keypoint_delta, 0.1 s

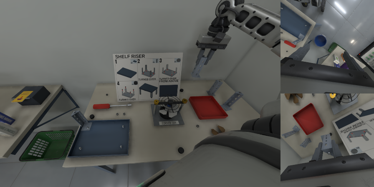R 319 232 455, 1 100 0, -98 0 19, 28. L -458 187 63, 0 100 0, -90 0 -44, 110. Base. Head -26 46. Camera 496, 0 72 70, 100 0 0

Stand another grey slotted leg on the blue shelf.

R467477472472499509526499492 L500500500 B500500500 E499499
